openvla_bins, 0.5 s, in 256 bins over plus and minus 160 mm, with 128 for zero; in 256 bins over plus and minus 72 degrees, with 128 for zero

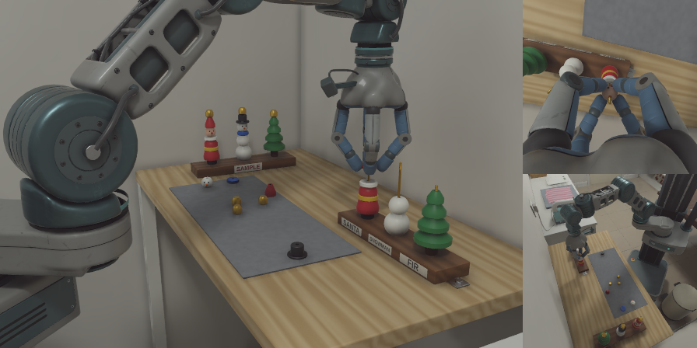R 181 -21 888, 2 95 30, 15 -30 94, 20, tips 0 -20 157, 19 0 158, 0 19 157, -20 0 157. Camera 370, -2 -95 -30

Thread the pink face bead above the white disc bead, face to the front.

128 138 131 128 128 128 36 128 123 130 136 129 131 128 136 131 120 128 131
